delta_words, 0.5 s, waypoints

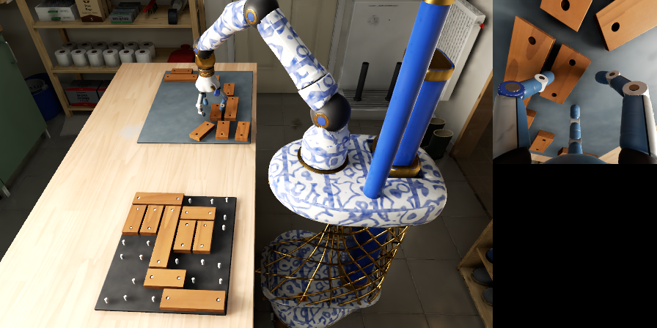R -155 784 1176, 1 100 0, -100 1 5, 72, tips 0 -44 147, 38 22 147, -38 22 147. Base. Camera 822, -1 68 73, 100 1 0

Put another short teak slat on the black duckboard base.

R right 4 down 8 tipaway 0 close 1t500501499i500500500m500500500 B500500500
